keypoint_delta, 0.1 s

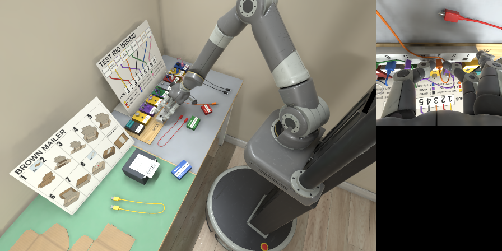R -106 921 798, -51 85 12, -40 -12 -91, 15, tips 0 -20 175, 30 94 177, 0 18 178, -30 94 176. Base. Camera 1777, 0 82 58, 100 0 0

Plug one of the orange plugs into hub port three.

R500500500502501504498500496t500497500i500500500m500500500r500501500 B500500500
